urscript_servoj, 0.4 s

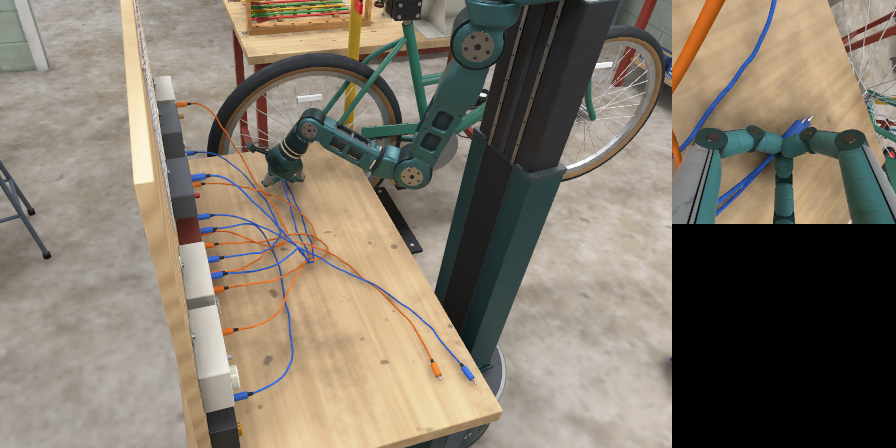R joints 37 8 105 8 -79 112, 398 -305 24, -7 -54 -84, -92 -30 27, 1, tips 0 -10 137, 5 3 134, -9 5 137. Torso joints 726. Base. Camera 796 858 938, -33 -67 -66, -91 41 5
servoj([0.6398, 0.1402, 1.8306, 0.1431, -1.3740, 1.9550])
rq_move(253)
set_thumb([0.000, -0.010, 0.137])
set_index([0.005, 0.003, 0.134])
set_middle([-0.009, 0.005, 0.137])
set_torso([0.726])
set_base([0.000, 0.000, 0.0000])

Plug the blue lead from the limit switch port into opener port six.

servoj([0.6112, 0.1505, 1.9175, 0.1242, -1.4676, 1.9939])
rq_move(255)
set_thumb([0.000, -0.003, 0.132])
set_index([0.000, 0.000, 0.130])
set_middle([0.001, -0.001, 0.129])
